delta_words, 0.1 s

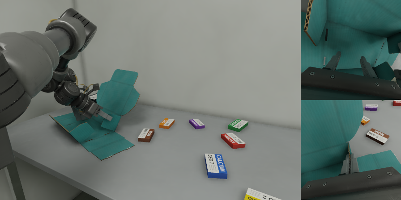R -199 329 820, 62 68 39, 58 -7 -81, 2. L -355 356 898, 27 94 -21, 62 -34 -71, 60. Base. Camera 403, -1 29 96, 100 4 0

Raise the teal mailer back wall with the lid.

R down 3 tipaway 0 close 2 L left 19 up 11 away 23 tipaway 5 cw 1 tipleft 6 B500500500
